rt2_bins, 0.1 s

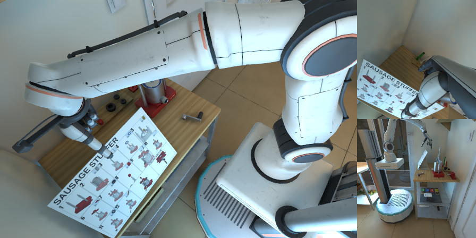R 541 372 1081, -25 -1 -97, 97 5 -25, 99, tips 22 -15 175, 21 148 176, 8 61 106, -14 57 94, -30 55 85. Base. Camera 157 374 1614, 36 -37 -86, -77 -63 -5

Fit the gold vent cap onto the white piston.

0 127 127 138 128 128 123 80 128 132 129 128 124 129 128 128 128 128 128 128 128 128 128 128 128 128
